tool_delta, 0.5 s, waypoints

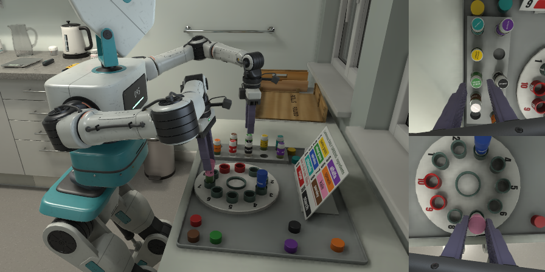R 8 538 896, 15 99 -4, -31 0 -95, 32. L 168 531 1150, 0 100 0, 3 0 -100, 41. Base. Camera 642, -1 44 90, 100 1 0

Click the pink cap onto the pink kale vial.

R499500508500499500468 L500500525501501500500 B500500500
